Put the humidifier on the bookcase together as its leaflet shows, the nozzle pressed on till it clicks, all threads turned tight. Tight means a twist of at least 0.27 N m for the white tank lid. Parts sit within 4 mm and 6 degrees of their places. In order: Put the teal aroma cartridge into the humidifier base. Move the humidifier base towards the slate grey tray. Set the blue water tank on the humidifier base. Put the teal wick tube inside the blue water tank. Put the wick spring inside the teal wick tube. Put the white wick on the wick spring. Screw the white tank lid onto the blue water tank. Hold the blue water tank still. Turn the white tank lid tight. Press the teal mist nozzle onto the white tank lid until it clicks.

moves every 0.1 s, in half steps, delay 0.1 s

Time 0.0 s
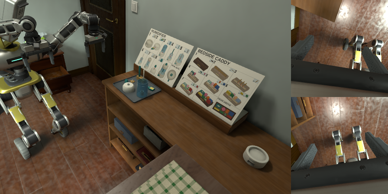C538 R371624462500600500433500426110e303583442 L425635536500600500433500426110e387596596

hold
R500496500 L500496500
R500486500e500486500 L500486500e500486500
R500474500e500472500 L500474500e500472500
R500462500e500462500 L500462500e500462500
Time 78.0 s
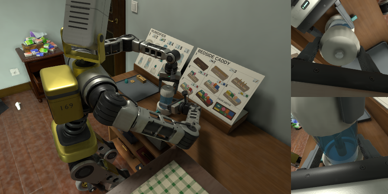C538 R540673465439530574577500563075e545632363 L541654463501600499405501532080e480600503

L500500500500602500500
L502500501500602500500
L502502501500600500500e502498501
L500500500501600498500
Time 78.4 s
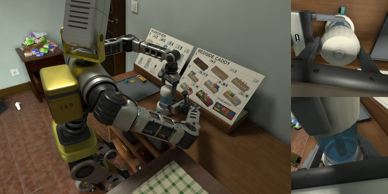C538 R540673465440530574577500563075e545632363 L541655463500600499454501589080e480601503

L500500500501596498500
L500500500501578498500
L500500500502554501500
L502500501502530501500
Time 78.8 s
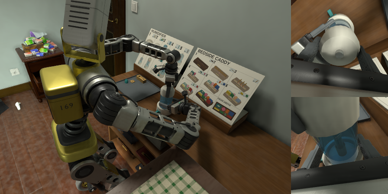C538 R540673465440530574578500563075e545632362 L541655464500600499515501599080e480601503

hold
L500500500
L500500500501504498500
hold
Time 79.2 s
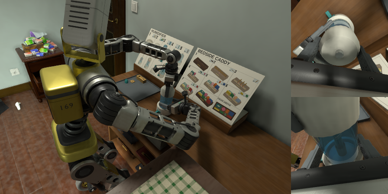C538 R540673465440530574578500562075e545632362 L541655463500600500522501598080e481601502

hold
L500500500500502500516
hold
hold
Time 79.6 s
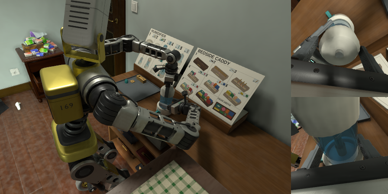C538 R540673465440530574577500563075e545632362 L541655463500600499523501597096e480601502

hold
L500496500
L500478500
L498456503e500472500
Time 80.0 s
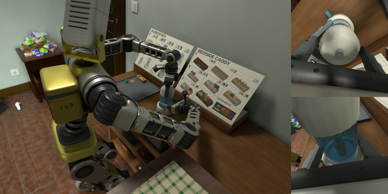C538 R540673465439530573577500564075e545632363 L541654464500600499523501597096e480601502

L488430514e490456510
L474416529500494500500
L456440549500462500500
L441480563500428500500
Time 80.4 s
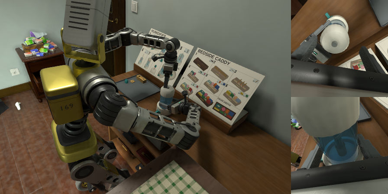C538 R540673465439530574577500564075e545632362 L537639468500600500518500598096e478593505

L433516574500408500500
L430540580500402500460e419516562
L430550580499400502460e417518554
L432548576499398502460e417520545
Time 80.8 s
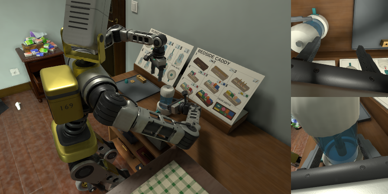C538 R540673465439530574577500564075e545632362 L522643485501600500451501587066e462594519

L434546573499400502484e417522538
L435546571500400500500e416518531
L437546570500400500500
L437546570499400502500
